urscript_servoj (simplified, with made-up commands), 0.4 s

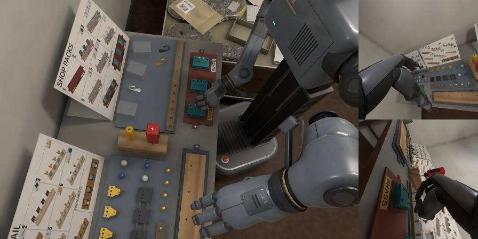R joints -29 22 -48 97 -100 -35 70, 342 -56 51, 63 -31 -71, 70 62 35, 0, tips 17 39 107, 24 49 109, 6 44 67, -13 42 59. L joints 21 87 13 124 84 -91 39, 500 348 557, 0 0 -100, -100 0 0, 96, tips 17 13 122, 29 -106 123, 6 -107 125, -18 -107 121. Torso joints 813. Base. Camera 628 347 1097, -17 -32 -93, -94 34 6
right: servoj([-0.4997, 0.3899, -0.8339, 1.6913, -1.7398, -0.6121, 1.2153])
right: rq_move(255)
right: set_thumb([0.017, 0.039, 0.107])
right: set_index([0.024, 0.049, 0.109])
right: set_middle([0.006, 0.044, 0.067])
right: set_ring([-0.013, 0.042, 0.059])
left: servoj([0.3702, 1.5202, 0.2353, 2.1634, 1.4594, -1.5799, 0.6773])
left: rq_move(0)
left: set_thumb([0.017, 0.013, 0.122])
left: set_index([0.029, -0.106, 0.123])
left: set_middle([0.006, -0.107, 0.125])
left: set_ring([-0.018, -0.107, 0.121])
set_torso([0.813])
set_base([0.000, 0.000, 0.0000])

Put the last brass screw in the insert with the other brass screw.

right: servoj([-0.4442, 0.4106, -0.8889, 1.6084, -1.9027, -0.7618, 1.3487])
right: set_thumb([0.018, 0.042, 0.106])
right: set_index([0.024, 0.046, 0.107])
right: set_ring([-0.013, 0.041, 0.061])
set_base([0.000, 0.000, -0.0001])
